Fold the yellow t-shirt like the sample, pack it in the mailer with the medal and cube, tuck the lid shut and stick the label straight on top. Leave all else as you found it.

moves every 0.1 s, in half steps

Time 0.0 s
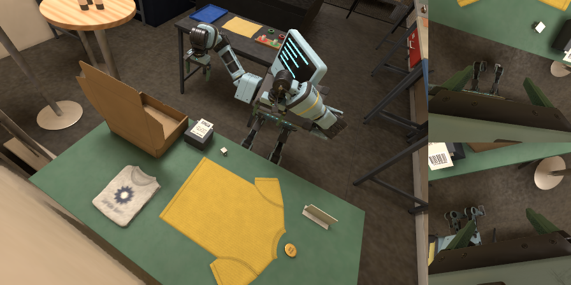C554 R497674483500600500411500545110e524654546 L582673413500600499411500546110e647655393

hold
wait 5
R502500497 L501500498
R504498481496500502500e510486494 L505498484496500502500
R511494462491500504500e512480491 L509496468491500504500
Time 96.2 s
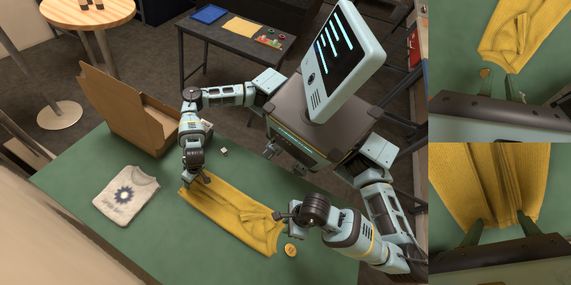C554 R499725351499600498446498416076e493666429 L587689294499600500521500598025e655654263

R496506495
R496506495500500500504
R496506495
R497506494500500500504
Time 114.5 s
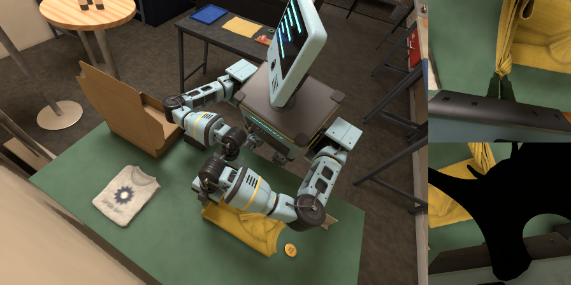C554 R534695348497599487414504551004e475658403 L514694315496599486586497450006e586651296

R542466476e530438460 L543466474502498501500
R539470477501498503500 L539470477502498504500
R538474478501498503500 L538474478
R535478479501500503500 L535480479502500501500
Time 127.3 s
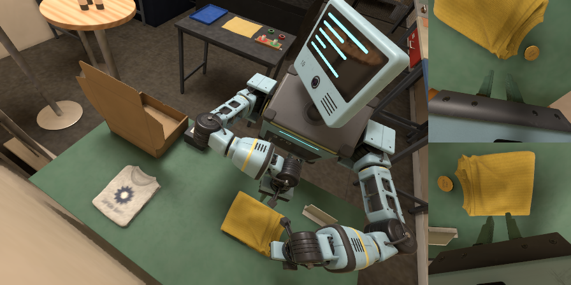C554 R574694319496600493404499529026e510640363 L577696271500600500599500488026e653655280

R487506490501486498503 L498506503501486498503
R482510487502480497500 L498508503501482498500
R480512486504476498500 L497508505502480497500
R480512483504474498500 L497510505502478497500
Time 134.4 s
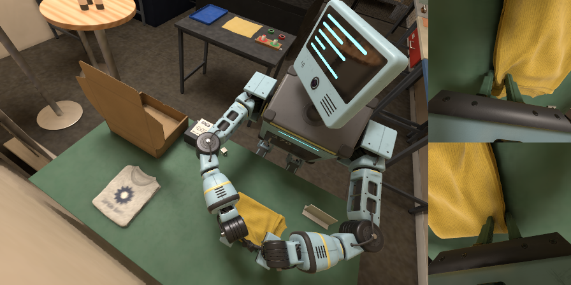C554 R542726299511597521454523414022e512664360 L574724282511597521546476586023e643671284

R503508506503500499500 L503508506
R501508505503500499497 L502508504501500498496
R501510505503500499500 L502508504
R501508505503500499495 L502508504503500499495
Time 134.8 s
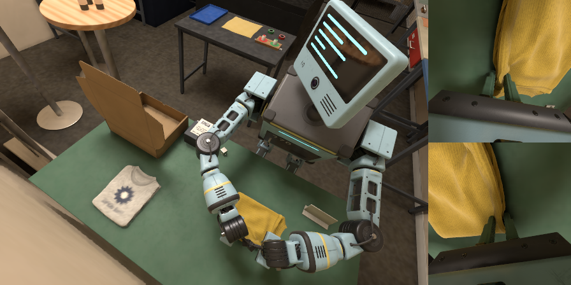C554 R542726300511597522454524415020e512665360 L574724283512597522546475585020e643672284

R501508505503500499500
R501510503503500499495 L503508502501500498495
R502510504 L502508504501500498500
R501508505503500499495 L503508502503500499495
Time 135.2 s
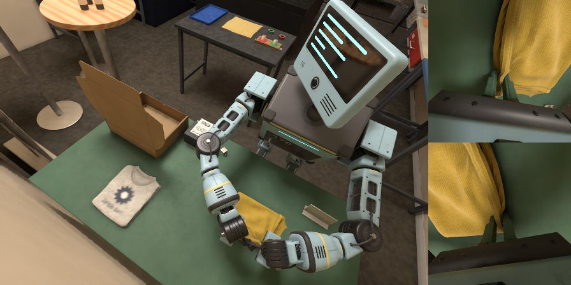C554 R543726300512596523454526415012e512665360 L574724284512596524546473585011e643672285

L503508502
R500510504503500499495 L503510502501500498496
R501510505 L504508505502500497500
R501510505503500499500
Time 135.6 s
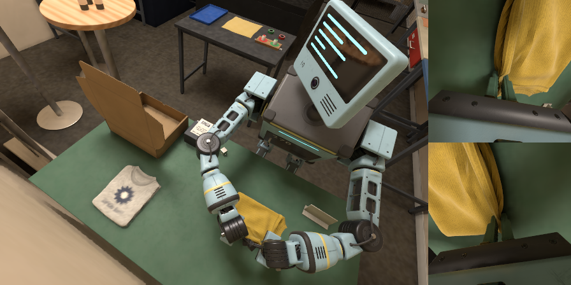C554 R543725301513596525455528415009e512665360 L574723284513596525546472584009e643672285

R501510505503500499497 L503510502501500498497
R501510505 L504508505501500498500
R501510505503500499500 L504508505504500498500
R501508505
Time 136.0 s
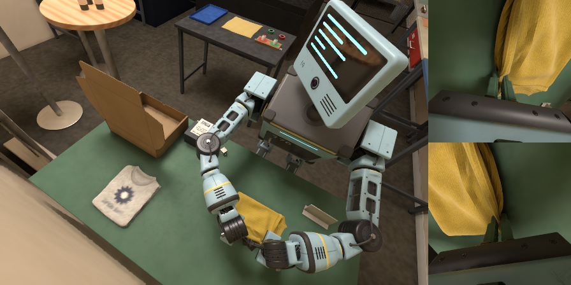C554 R544725301514596526455529416008e512665360 L575724285514595527546470584008e643672285

hold
hold
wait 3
R500500504 L503500502498498499500
R500492507 L504492505
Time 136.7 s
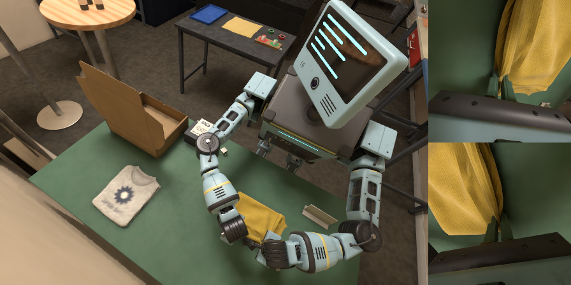C554 R544725302514596526455529416007e512665360 L575723285514595526545470584008e643672285

R502486508 L506484506498498499500
R503480506 L505478507
R503476506 L503474506
R505474507 L503474506
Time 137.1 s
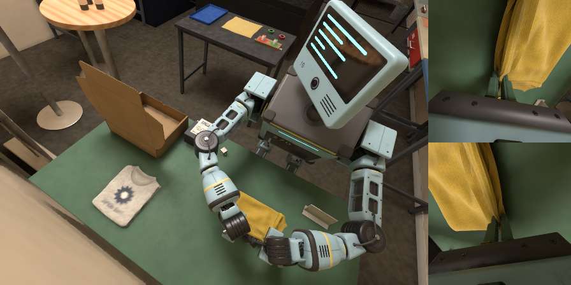C554 R544720303513596526455529416007e511663361 L576718287514596526544471585008e645670284

R504472509 L505472507499500502500
R506470510499500502500 L506470510
R506468513 L506468513497500501500e509472493
R508468514497500501500 L508468514e510462492
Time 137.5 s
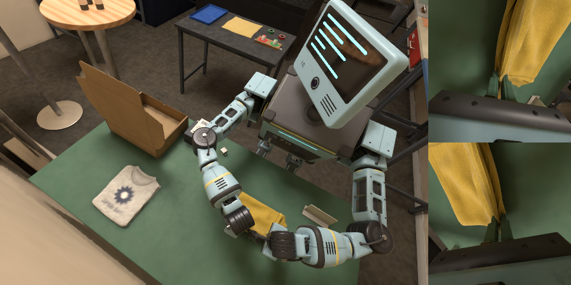C554 R546713306512596525455528415007e509660363 L577711289513596524545473585008e647667283

R510468518497500501500 L509466517497500501500e514468492
R511468520496500502500 L509466519496500502500e516476493
R511464525494500503500 L512464523495500501500e515482495
R513464529494500503500 L514464527494500503500
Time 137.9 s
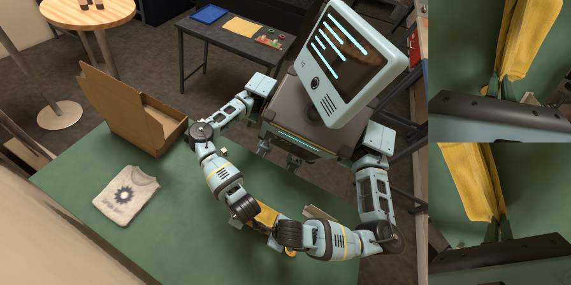C554 R548706311511597521454524414007e505656366 L580704294511597520545477586008e650661281

R514464531494500503500 L515464530493500505500
R517462531493500505500e483472518 L517462531493500505500e522466494
R516464532493500505500 L516462532491500504500e519454495
R516464532491500504500 L516464532491500504500e518460497
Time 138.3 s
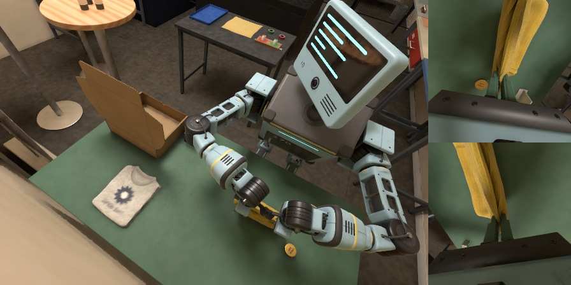C554 R551699317507598516454517413007e501651370 L583697300508599514546484587008e654654280

R514466531490500506500 L517464531491500504500
R515464530490500506500 L515464530491500504500
R514466527491500504500 L513466526491500504500
R512466523491500504500 L512466523491500504500
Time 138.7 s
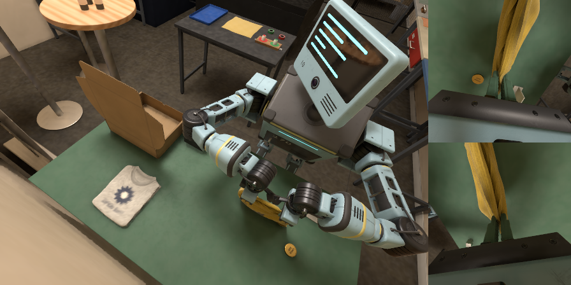C554 R555690324503600507453507412007e499647373 L586688307504600506547493588008e656648280

R509470519493500505500 L511468520491500504500
R509470517493500505500 L509470517493500505500
R507470516493500505500 L506470513493500505500
R508472514494500503500 L506472513493500505500
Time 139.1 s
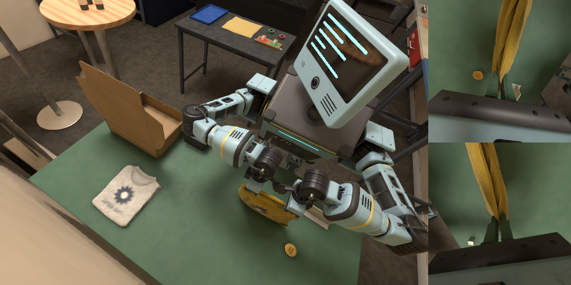C554 R556683328500600501453500412007e498642375 L588681310500600500547500589008e657644280

R507474511494500503500 L505474512494500503500e504468505
R506476510494498503500 L506474510494500503500e509462505
R504476509494500503500 L504476509494500503500e506466506
R504478509494500503500 L505478507495500501500e503470506
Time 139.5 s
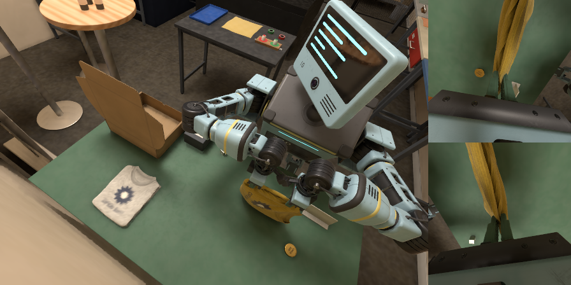C554 R558678330497600495453495412007e498639376 L590676313498600495547506588008e658637281

R503480506495500504500 L503478506495500501500e504474505
R503484506496500502500 L503482506496500502500
R502490504 L502490504496500502500
hold
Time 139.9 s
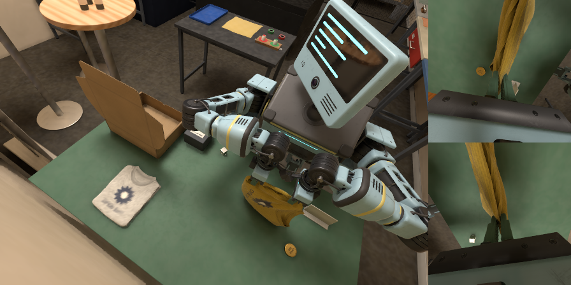C554 R558675331496600493453492412007e498636377 L590673314496600492546509588008e659633282

hold
hold
hold
hold
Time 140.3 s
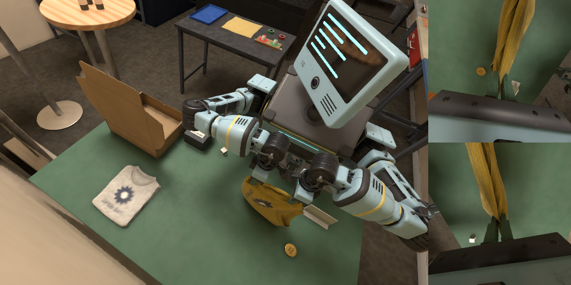C554 R558675331496600493453492412007e498636377 L590673314496600492546509588008e659633282

hold
hold
hold
hold
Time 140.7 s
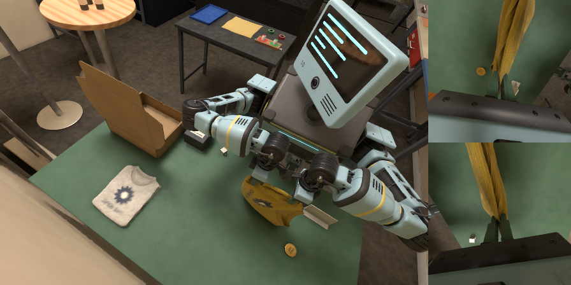C554 R558675331496600493453492412007e498636377 L590673314496600492546509588008e659633282

hold
hold
hold
R500486500494500503500 L498486499496500502500
R500470500490500506500 L498472499493500505500
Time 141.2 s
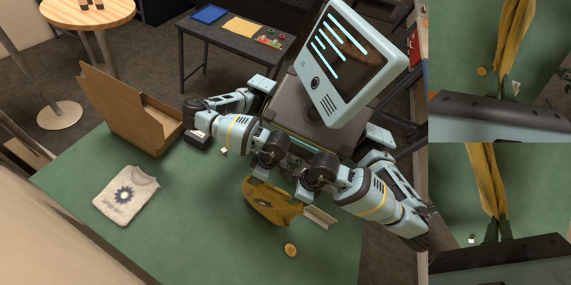C554 R558673331495599490453489412007e498636377 L590671313495599490546511588008e659633282

R500458500490500506500e504466509 L498460499488500505500
R501454498487500506500e508452514 L498454499487500506500
R499450497484500507500e507444523 L497448498486500508500e509450517
R499446497483500509500e508450521 L498446499484500507500e516438521
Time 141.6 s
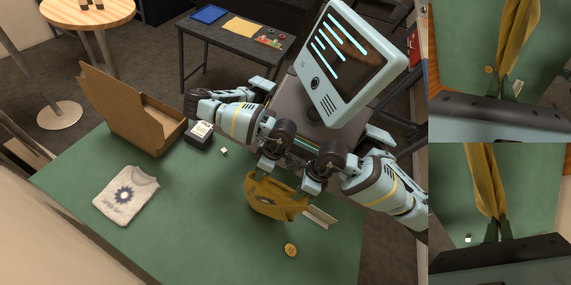C554 R558663330490598481454478414007e499626380 L590661313490598480545522586008e659625284

R498446499483500509500e508462514 L498446499484500507500e511448520
R501450498486500508500e507470511 L498452499486500508500e507464516
R499458497487500506500e507474511 L498458496489500507500
R499466497491500504500 L499468497491500504500
